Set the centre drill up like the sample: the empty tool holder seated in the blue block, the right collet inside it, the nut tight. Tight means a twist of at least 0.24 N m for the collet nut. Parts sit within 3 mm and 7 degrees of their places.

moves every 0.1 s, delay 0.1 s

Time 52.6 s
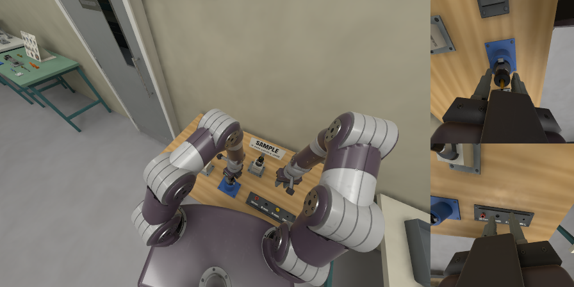C552 R587681320500600500598500481030e577558299 L526689335500600500438500422044e505568313

L499500500500444501500
L499500500500444500500
L499499499500444500500
L499499499500444500500
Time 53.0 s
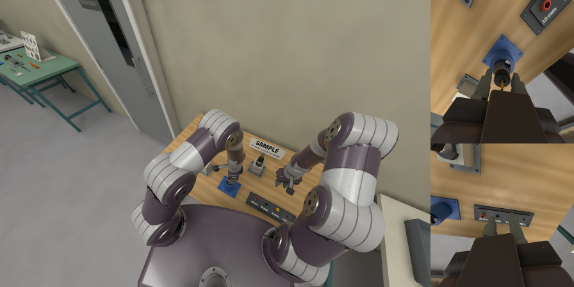C552 R587681320500600500598500481030e577558299 L526689335500600500507500400044e505569314

L499499499501444501500
L498499499501444501500
L499499499500444500500
L499499500500444500500
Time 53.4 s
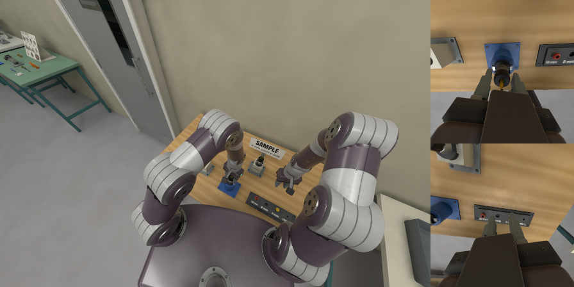C552 R587681320500600500598500481030e577558299 L526689335499600500578501438044e505569314

L498499500500444500500
L498500499501444500500
L499500499501444500500
L499499499500444500500
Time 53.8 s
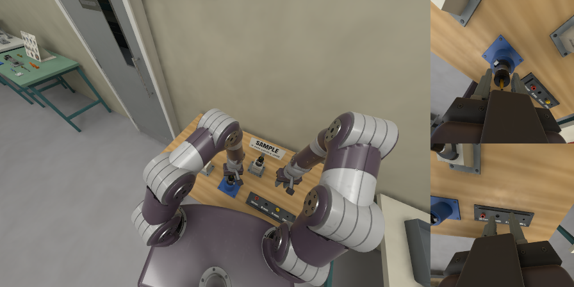C552 R587681320500600500598500481030e577558299 L526689335500600500599500517044e505569314

L499499499500443500500
L499499499500443501500
L499499499500446501500
L499499499501454500500
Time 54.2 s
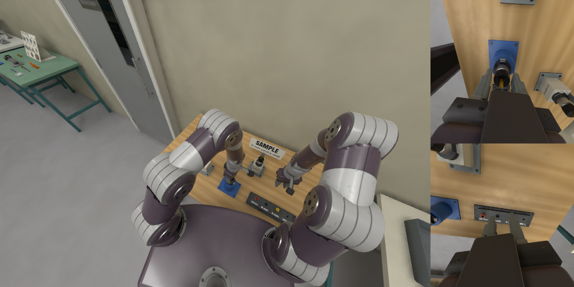C552 R587681320500600500598500481030e577558299 L526689335500600499545501589044e505569314

L499499499501466500500
L499499499500482500500
L499499499500494500500
hold
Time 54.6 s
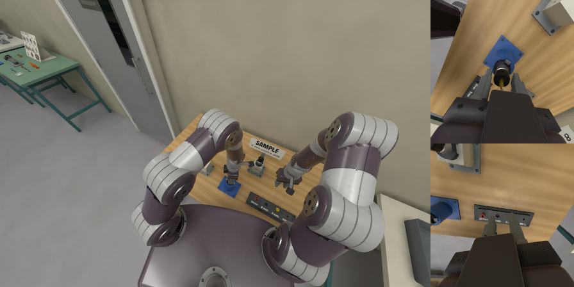C552 R587681320500600500598500481030e577558299 L526689335500600500505500600044e505568314

L499500499500500500460
L499500499500500500460
L499499499500500500467
hold
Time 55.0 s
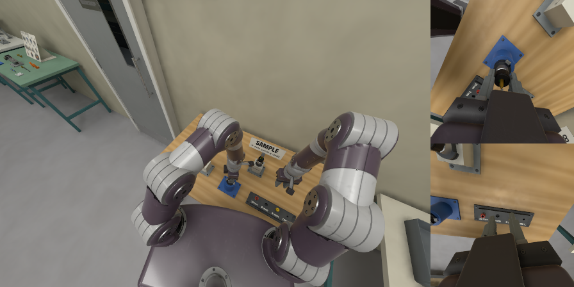C552 R587681320500600500598500481030e577558299 L526689335500600500505500600033e505569314

hold
hold
L499499499500524500500
L499499500500547499500
L499499500500556499500
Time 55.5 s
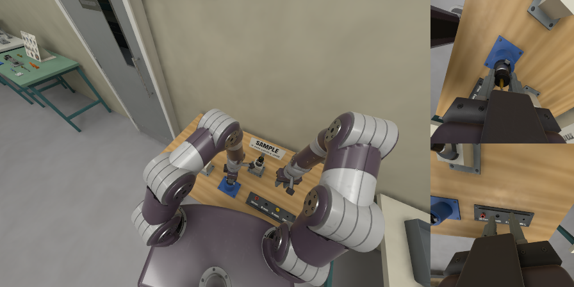C552 R587681320500600500598500481030e577558299 L526689335500600500538500593033e505569314

L499499499500555499500
L499499499500556499500
L499499499499556499500
L499499499499557500500
